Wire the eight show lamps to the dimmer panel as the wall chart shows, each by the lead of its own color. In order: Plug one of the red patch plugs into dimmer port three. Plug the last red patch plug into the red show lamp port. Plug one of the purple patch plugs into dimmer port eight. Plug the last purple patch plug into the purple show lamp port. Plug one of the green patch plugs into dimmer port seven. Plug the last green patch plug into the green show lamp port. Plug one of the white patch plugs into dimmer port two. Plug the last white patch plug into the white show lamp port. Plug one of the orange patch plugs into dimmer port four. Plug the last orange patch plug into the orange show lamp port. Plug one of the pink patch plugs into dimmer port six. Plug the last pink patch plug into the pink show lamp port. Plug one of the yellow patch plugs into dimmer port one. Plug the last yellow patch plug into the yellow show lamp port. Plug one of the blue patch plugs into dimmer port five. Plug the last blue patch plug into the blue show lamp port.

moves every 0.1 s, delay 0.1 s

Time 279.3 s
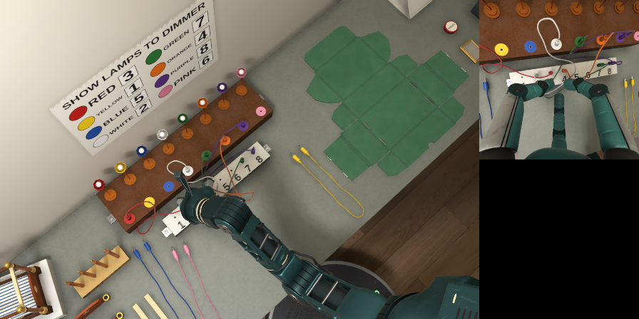C573 R472820321493589545599501513020t500482652i515509652m484509653e538807266

R493519448519472492500
R493522448520471493500
R493528449519472493500
R494533451518474494500
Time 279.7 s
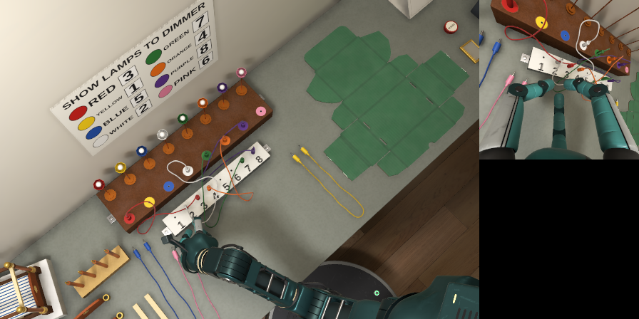C573 R469828300480575563585481549020t500482652i515509652m484509653e548814251

R495534462513480494500
R496531474507487495500
R497522488502494497500
R499515495
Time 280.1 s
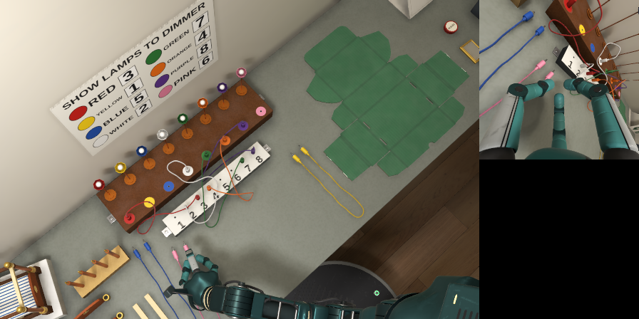C573 R466840284466564569566463566020t500482652i515509652m484509653e559817244

R500507499
hold
hold
hold
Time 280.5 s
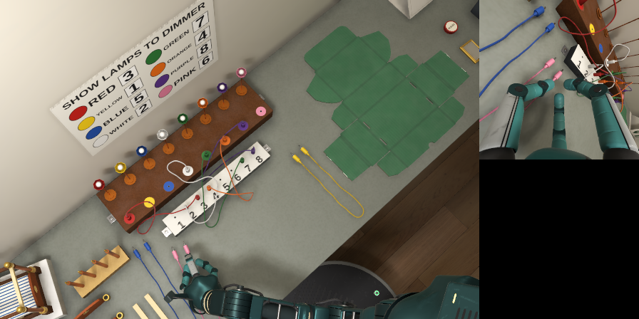C573 R466844283466564569564462567020t500482652i515509652m484509653e560817244

hold
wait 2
R495504508500502499500
R491508516500505499500
R488510520500506500500
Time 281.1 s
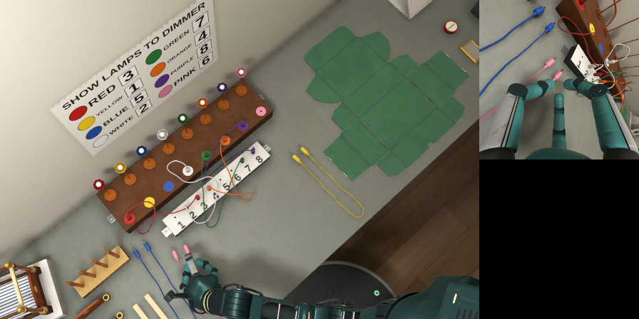C573 R465845284467564569564462566020t500482652i515509652m484509653e559817244

R489510520500505500500
R492510515500503500500
R496510509
R499509504
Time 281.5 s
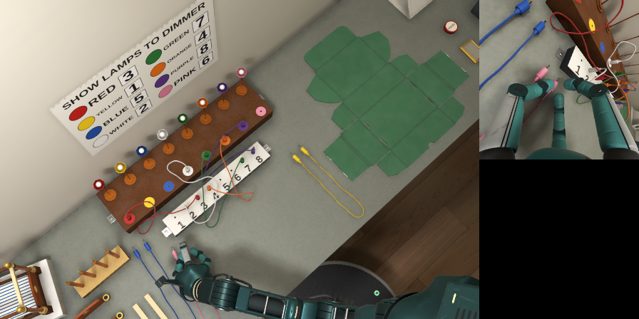C573 R461849292472565571569462562020t500482652i515509652m484509653e553816246

R500508501
R500506500
R500504500
R500502500
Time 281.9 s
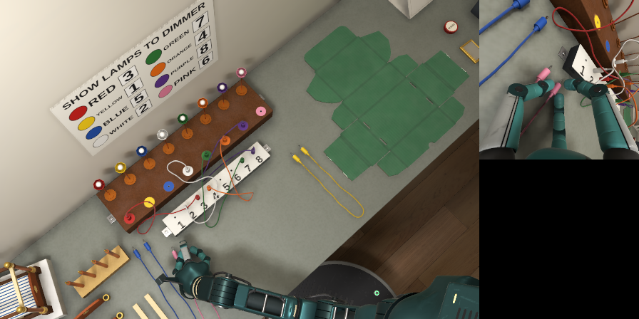C573 R461852293472564571569462562020t500482652i515509652m484509653e553816247

hold
hold
Rt500499501
Rt500501501i498499500m502499500
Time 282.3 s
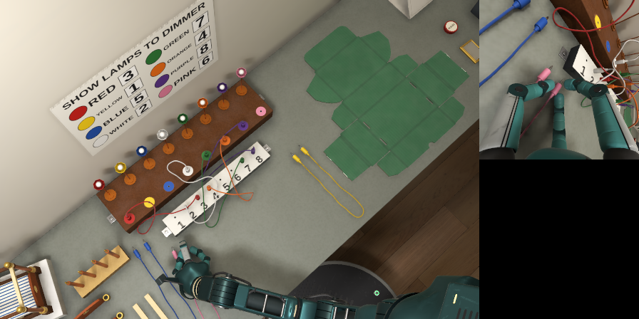C573 R461853292472564571569462562019t500483652i515509652m484509652e553816246

Rt500504500i496498500m504497500
Rt500505500
Rt500505500i496498500m505497500
Rt500499500i496498500m501500500
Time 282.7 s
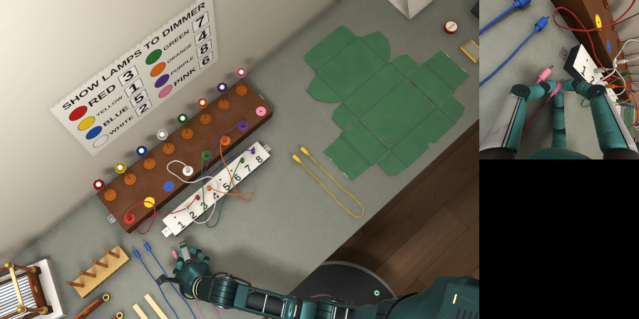C573 R461853292472564571569462562013t500486652i513507652m487508653e553816246

Rt500502499i498499499m504498498
Rt500505497i495497496m508495495
Rt500507497i494497496m509495495
Rt500507497i495497497
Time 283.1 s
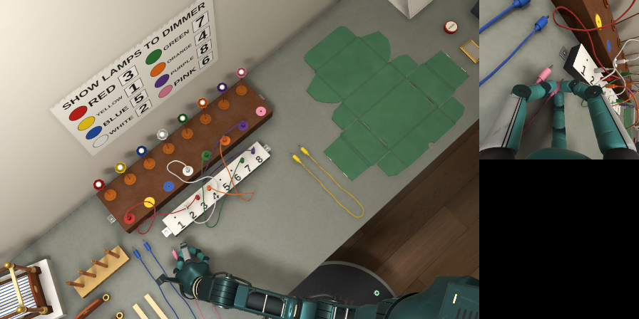C573 R461853292472564571569462562009t500487652i509505651m488507653e553816246

R500501500t500506498i498499500m507496497
Rt500503498i502501501m504497498
R500498500t500503499i503502502m504498498
R500494500
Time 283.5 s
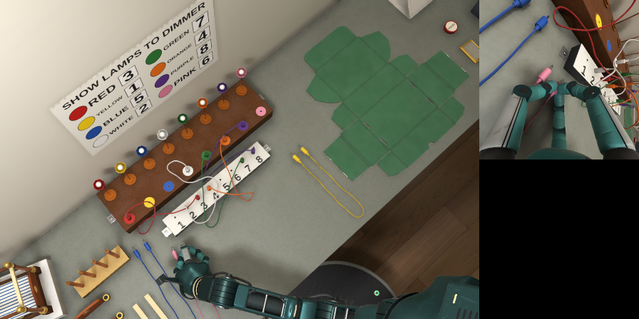C573 R461853292472564571569462562005t500487652i505503649m488507652e553816246

R499488500
R499482501501500501500
R501467501502500505500
R502451503502500509500
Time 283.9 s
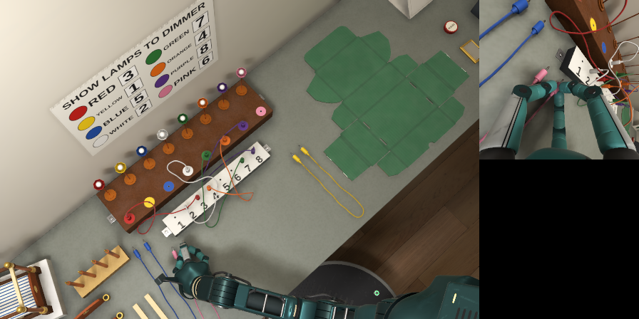C573 R461849293472564571569462562007t500487653i507504650m488507652e553816247

R504442506503500511500
R504441509504500510500
R505444514504500509500t500505498i499500500m505497498
R504445519505500508500t500505497i498499499m506496497
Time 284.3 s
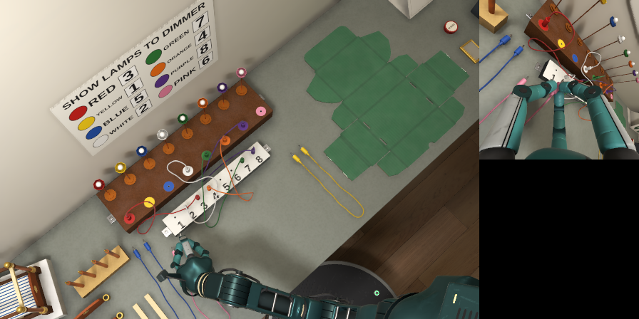C573 R462827295463557574573469561007t500487653i508504650m488507652e554816247

R505447526506500506500t500506497m507496496
R505450532506500504500t500505498m506496497
R506455538507499502500t500503499i502501501m504497499
R508460542508498500500
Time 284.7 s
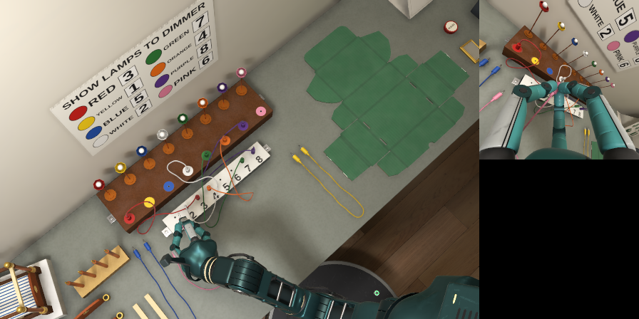C573 R464805305458548577576472559006t500487652i506503650m488507652e549814251

R511466546508497498500m504497498
R516472549508497496500
R525483548509496493500
R534494545509494492500
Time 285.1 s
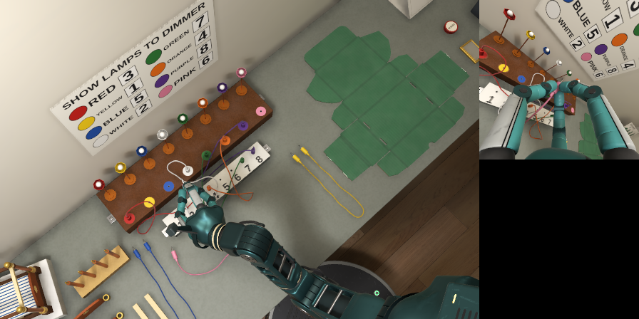C573 R468790323455540580573464558007t500487653i508505651m488507653e542810262

R542507537506492491500
R546519528503492491500
R546530518501493492500
R542538512499493493500
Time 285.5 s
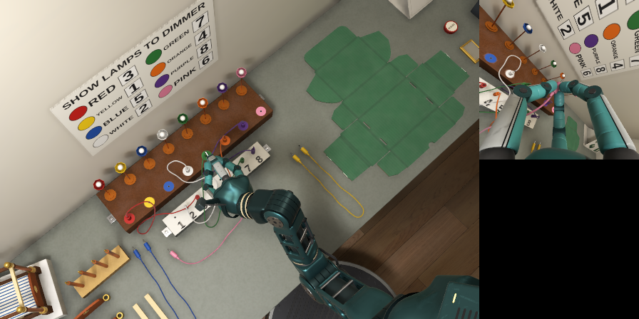C573 R484792339452538579561450562008t500487653i508505651m488507653e549810270

R536545508496494494500
R530549508493495495500
R523553507492496496500
R518556507491497496500
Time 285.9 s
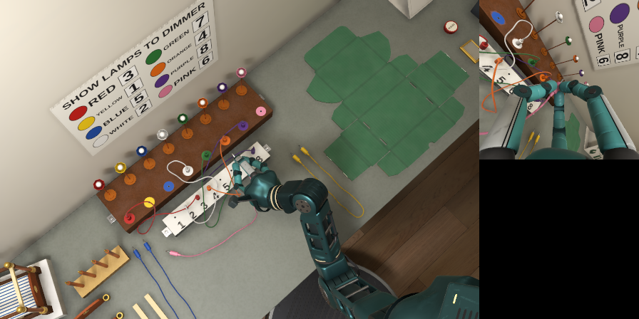C573 R499809343448546572551449569007t500487653i508505651m488507653e560814266

R512557505489498496500
R507556504488499497500
R504548503490500497500t500504498i499500499m504496497
R502538502492500497500t500505498i498499499m505496497
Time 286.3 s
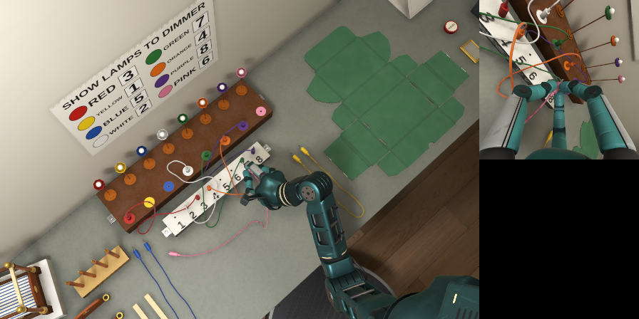C573 R505833345448558562546457578007t500487653i508505651m488507653e563814264

R501526501t500506497i497498498m508496496
R500516500t500504499i500500501m505497498
R500510500
R500507500i501501501
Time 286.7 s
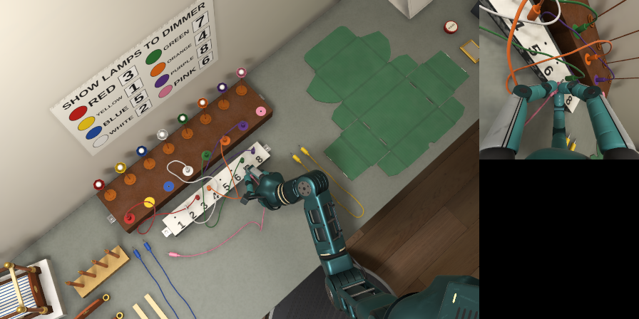C573 R506845346449564558544462581006t500487652i506503650m488507653e563814265

R500506500t500504498m506497498
R500506500
Rt500505498i498499499m507496497
Rt500506497i497498498m508496496
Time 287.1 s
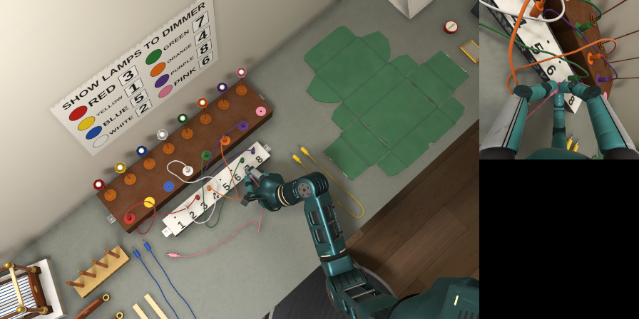C573 R506847346449563558545461581007t500487653i507504651m488507653e563814265

Rt500507497i496498498m509495496
Ri495497498
Rm510494495
hold
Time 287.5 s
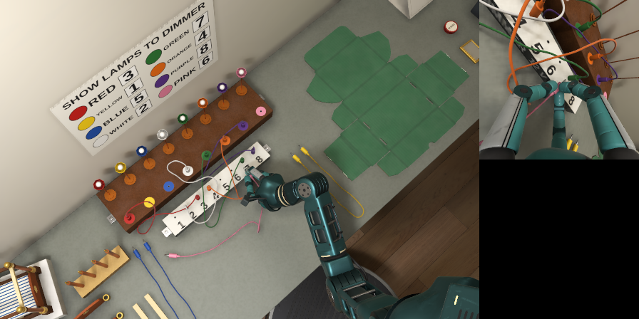C573 R506847346449563559545461581006t500488653i507504650m489507653e563814264

hold
Ri496498497
hold
hold
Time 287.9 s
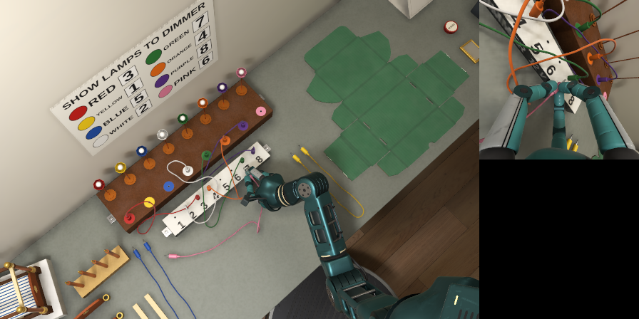C573 R506847346449563559545461581005t500487653i507504651m489506653e563814264

hold
hold
hold
hold
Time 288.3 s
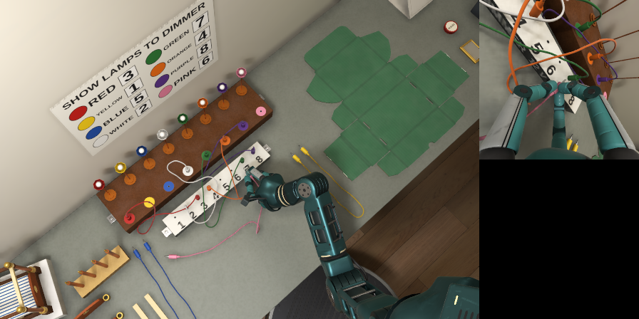C573 R506847346449563559545461581005t500487653i506503649m489506652e563814264

hold
hold
hold
hold
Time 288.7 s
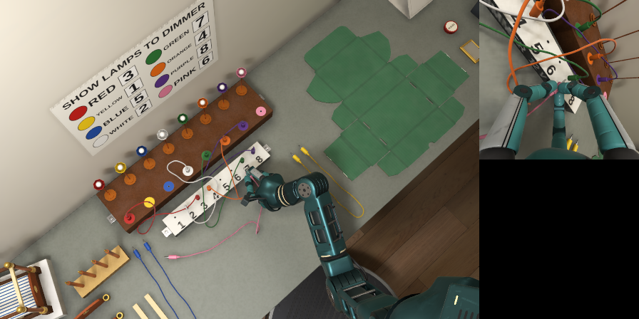C573 R506847346449563559545461581005t500487653i506503649m489506652e563814264

hold
hold
hold
hold
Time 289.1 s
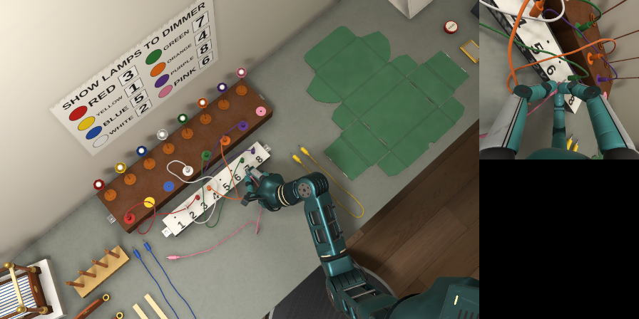C573 R506847346449563559545461581005t500487653i506503649m489506652e563814264

hold
hold
hold
hold
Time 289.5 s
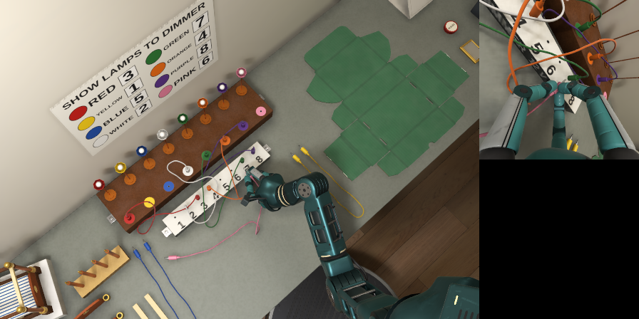C573 R506847346449563559545461581005t500487653i506503649m489506652e563814264

hold
hold
hold
hold
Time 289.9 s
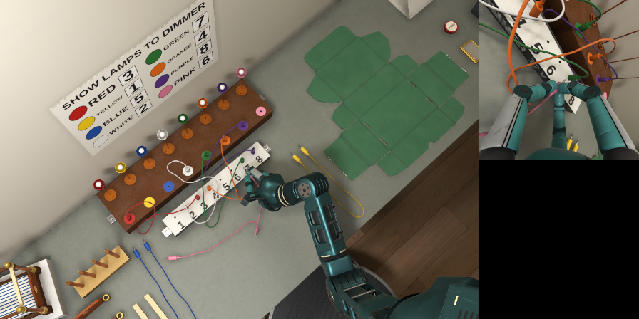C573 R506847346449563559545461581005t500487653i506503649m489506652e563814264

hold
hold
hold
hold
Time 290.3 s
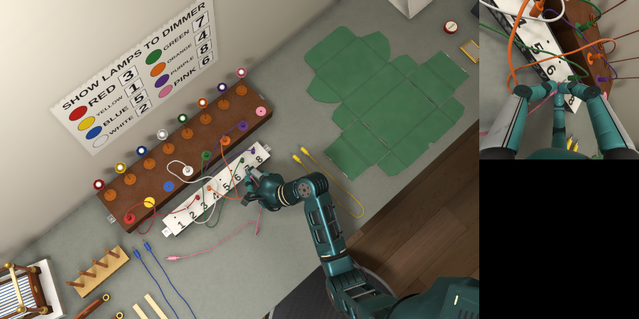C573 R506847346449563559545461581005t500487653i506503649m489506652e563814264

hold
R500506500i498499499m508495496
R501507499t500503498i502501501m504498498
R501508498t500498499i507504502m498501499
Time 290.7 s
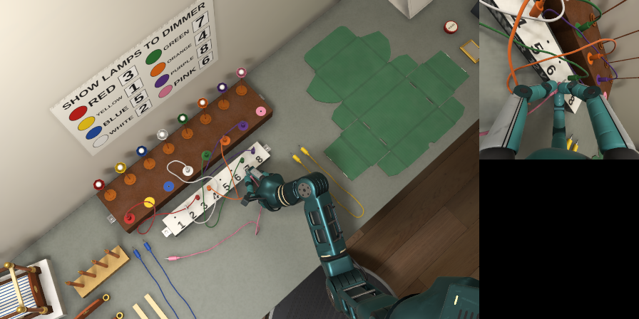C573 R506847346449563559545461581005t500487653i506503649m489506652e563814264

R502510498t500496500i509505503m496502500
R502511498t500496500i509505504m496502500
R500508499t500497500i506503502
R500506499i502501501
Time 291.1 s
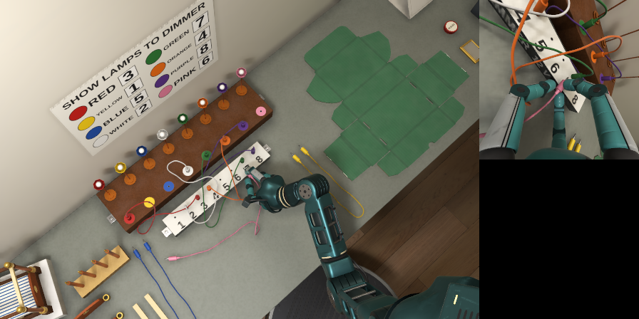C573 R506849345449563558544461581017t500484652i516509652m486508652e564815263

hold
Ri498499500
Rt500503500i499499500m502499500
Rt500505500m504498500
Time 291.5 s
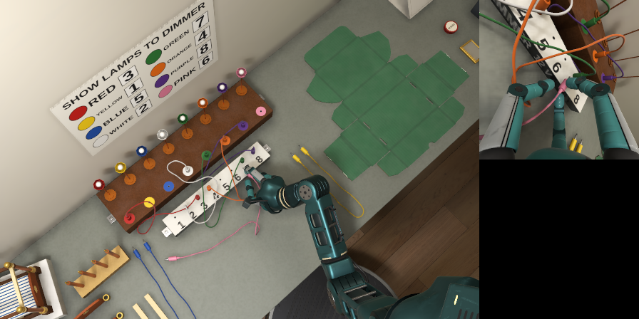C573 R507849345449563558545461581022t500482652i519511653m485509652e564815263

Ri498499499
Rt500505500m504497500
Rt500505500m504497500
Ri499499500m504497500
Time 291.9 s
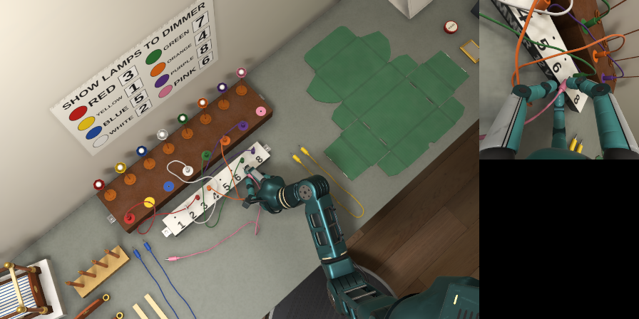C573 R507849345449563558545461581016t500487652i519511653m488507653e564815263

Rt500505500m505497500
Rt500501500m505497500
Rt500499500m505497500
Rt500503498i495497498m504498497
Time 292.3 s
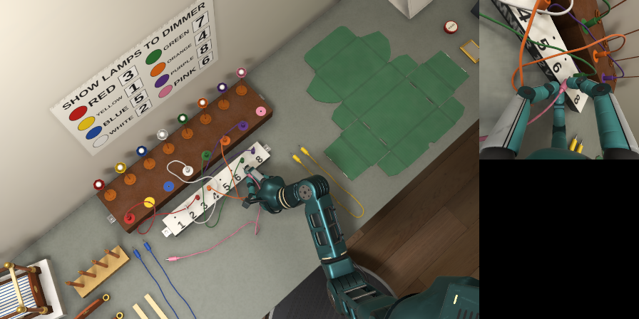C573 R507850345449563558545461581010t500491653i520511653m493504653e564815263

Rt500508496i490494496m508495494
hold
R500503500t500507497i489493496m509495495
Rt500508497i488493495m509495494
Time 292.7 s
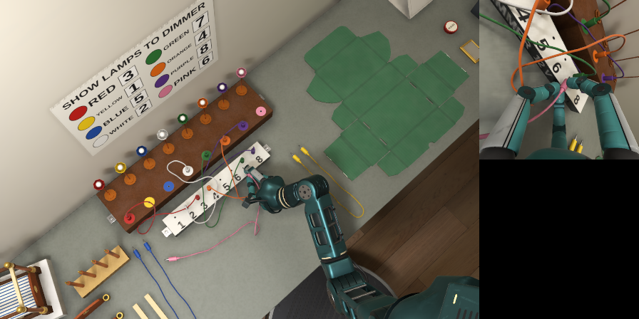C573 R506850345449563558545461581007t500493652i520511653m495503652e564815263

Rt500508496i487492494m510494493
Rt500509495i486492493m512493492
Rt500510495
R500502499t500511494i484491492m514492491
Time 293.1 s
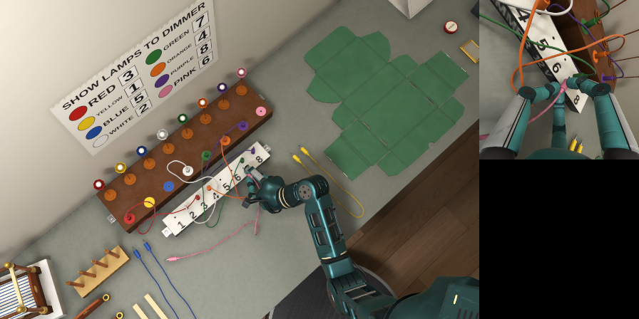C573 R506849345449563559545461581008t500493652i519511652m494503652e564815263

R500499499t500512494i483490492m515491490
R500495499t500513493i482490491m516491489
R501490500t500514492i481489490m517490488
R500487500m518490487
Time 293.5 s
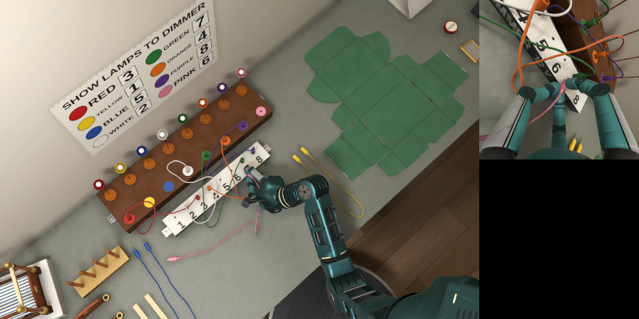C573 R506849345449564558544462581006t500493652i518510652m494503652e564815263

R500484500t500515491i481489489m519489486
R499482500498501500500t500516491
R496476501492506500500t500517490i480488488m521488485
R492474502486513499500i479488487m522488483
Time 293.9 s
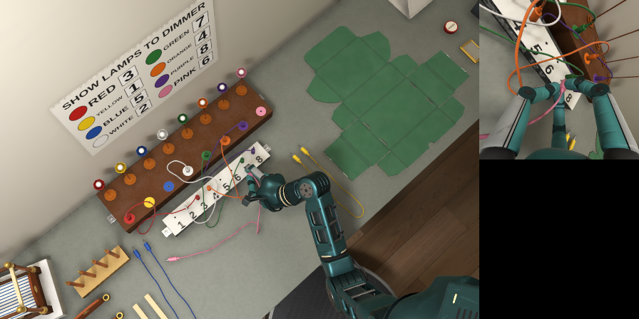C573 R506843345450564558545462581005t500493652i517510652m495503652e563814265

R490478502480518499500t500518489i478487487m522487483
R489486503476520498500t500519488i477487485m523487481
R489491503473522498500i476486485m524486481
R490493504472523498500t500520487i475486484m525486480
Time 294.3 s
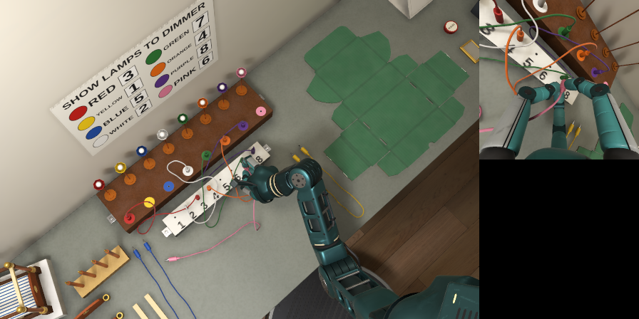C573 R503834345463579549562482576005t500493652i516509652m495503652e558811274

R489496504472523497500t500521487i474485483m526485479
R489498504472523496500t500522486i474485482m526485478
R489499505472523496500t500522485i473484481m527484477
R489501506472523496500t500523484i472484480m528484475
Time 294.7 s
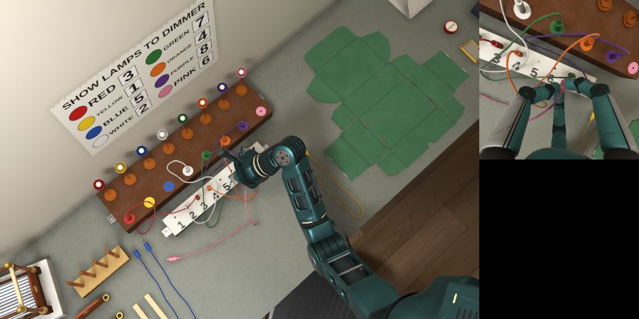C573 R499833346480595523584505554004t500494652i516509651m495503652e551803286

R488504507472522495500t500524484i471483479m529483475
R488507507474521495500t500524483i470483478m530483473
R489510507480516496500t500525483
R491512506487511497500t500526482i469482476m531482471
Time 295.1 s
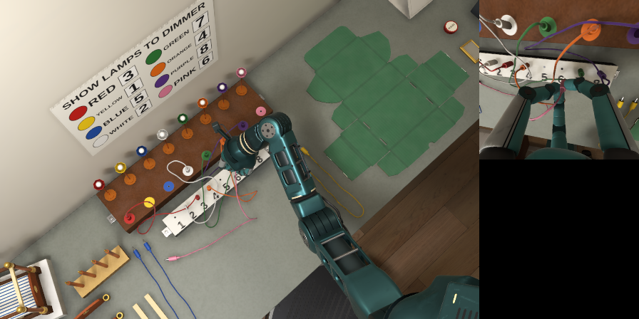C573 R494834348489599489597513521004t500494652i516509651m495503652e545791299

R494510504t500526481i468482475m532482470
R497508503499502500500t500527480i467481474m532481469
Rt500524484i471483479m529483474
Rt500522485i473484481m527484477
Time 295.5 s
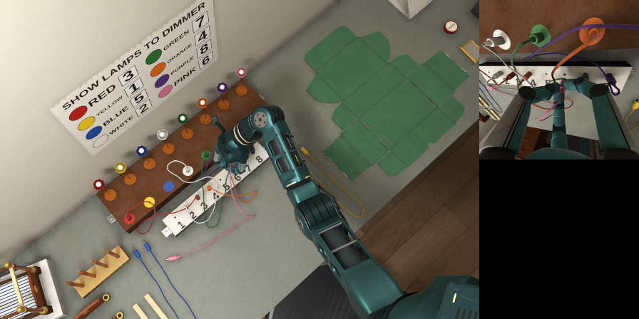C573 R492838349490597478599512509004t500494651i516509651m495503651e543784304

R500500500500500500500
hold
hold
hold
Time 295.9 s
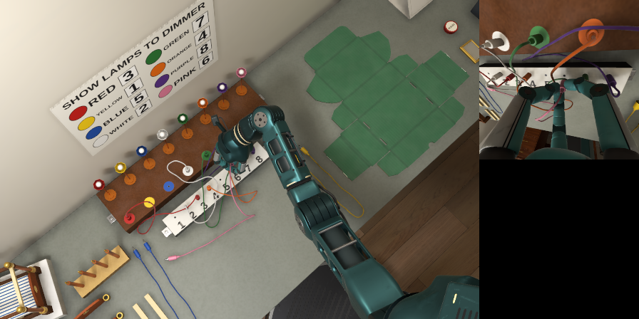C573 R492839350490597478599513509004t500494651i516509651m495503652e543784304

hold
hold
hold
hold
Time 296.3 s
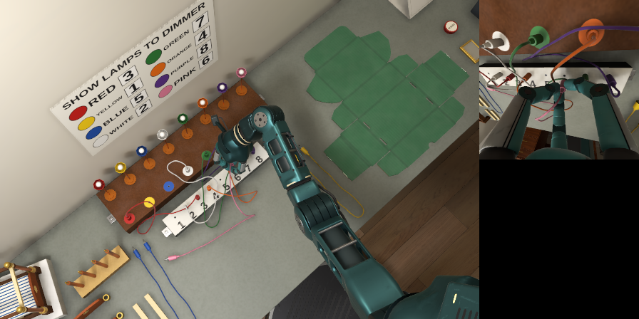C573 R492839350490597478599513509004t500494651i516509651m495503652e543784304

hold
hold
hold
hold
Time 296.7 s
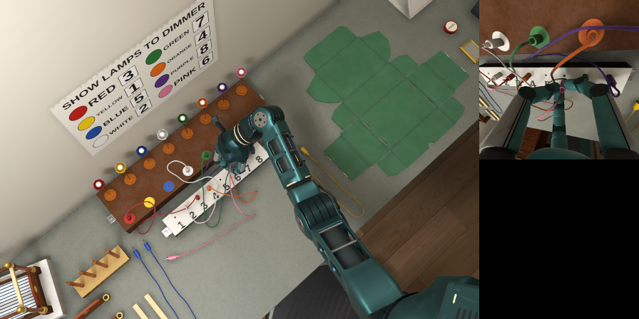C573 R492839350490597478599513509004t500494651i516509651m495503652e543784304

hold
hold
hold
hold
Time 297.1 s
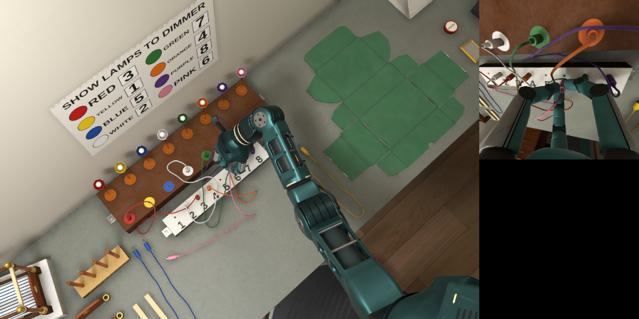C573 R492839350490597478599513509004t500494651i516509651m495503652e543784304

hold
hold
hold
hold
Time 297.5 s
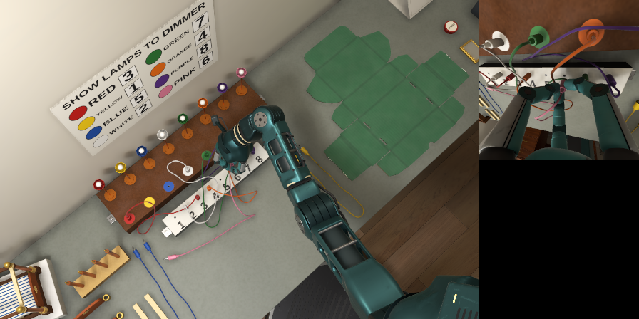C573 R492839350490597478599513509004t500494651i516509651m495503652e543784304

hold
hold
hold
hold
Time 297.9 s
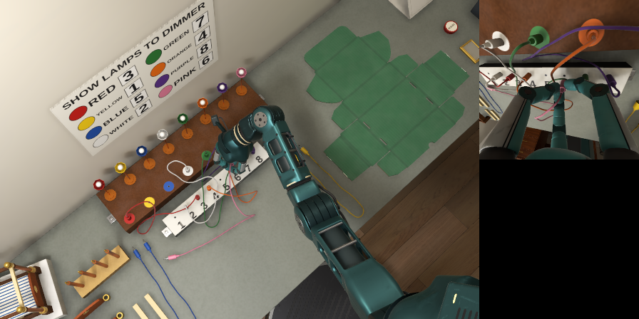C573 R492839350490597478599513509004t500494651i516509651m495503652e543784304

hold
hold
hold
hold
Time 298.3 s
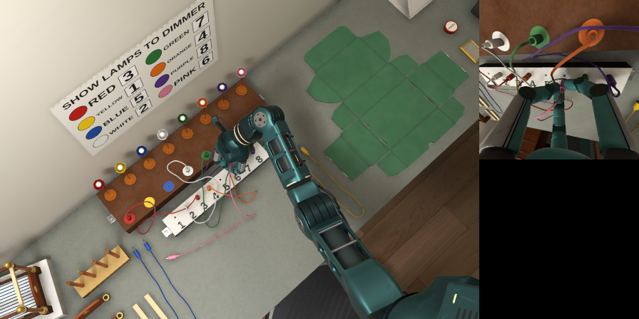C573 R492839350490597478599513509004t500494651i516509651m495503652e543784304

hold
hold
hold
R497502500501500500500
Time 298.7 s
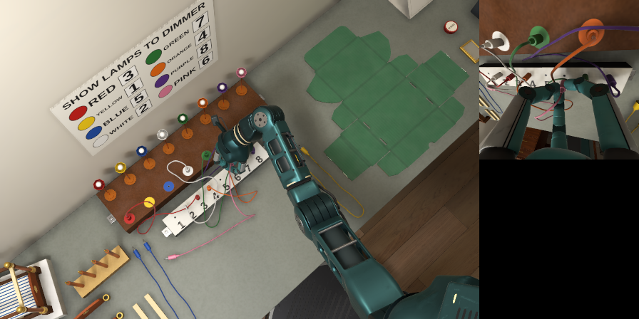C573 R492839350490597478599513509004t500494651i516509651m495503652e543784304

R495503500502500500500
R496505499
R499505499
R505503495
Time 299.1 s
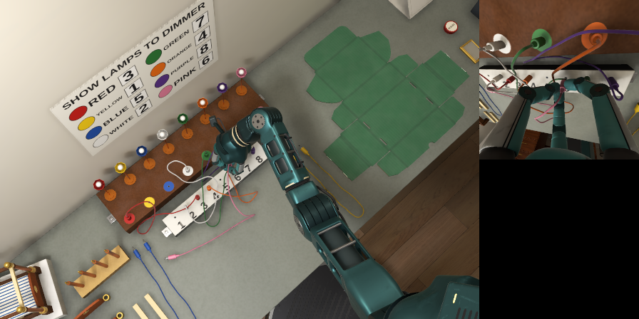C573 R490840350490597479599512509004t500494651i516509651m495503652e542785303

R511501490
R515500486
R515500485
R510499489t500523484i471483479m529483475
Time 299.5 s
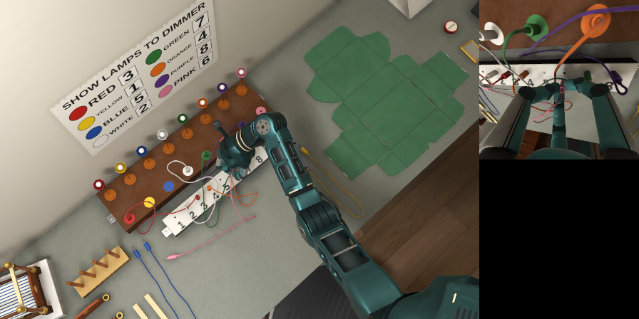C573 R494841346489597480599513509004t500494651i516509651m495503652e545790299

R504498496t500526481i468482475m532482470
R497495504t500529479i465480472m534480466
R491493509t500528479i466480472m534481467
R487493513t500523485i472484480m528484476
